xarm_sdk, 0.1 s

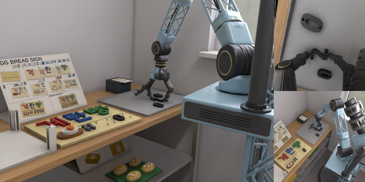R 577 -297 27, 0 0 -100, 96 28 0, 61, tips 0 -44 176, 30 125 157, 0 40 178, -30 123 158. Camera -266 1140 490, 55 -80 -25, -82 -58 3
arm.set_servo_cartesian([576.8, -296.9, 27.4, 179.7, -0.1, 106.1])
arm.set_gripper_position(338)
arm.move_thumb(0.0, -44.3, 176.1)
arm.move_index(30.3, 124.6, 157.1)
arm.move_middle(0.0, 39.5, 178.0)
arm.move_ring(-30.3, 123.1, 158.5)

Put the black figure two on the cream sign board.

arm.set_servo_cartesian([577.0, -296.8, 25.3, 179.4, -0.1, 106.2])
arm.set_gripper_position(234)
arm.move_thumb(0.0, -39.5, 176.1)
arm.move_index(30.3, 120.6, 160.1)
arm.move_middle(0.0, 31.8, 177.1)
arm.move_ring(-30.3, 121.1, 160.5)
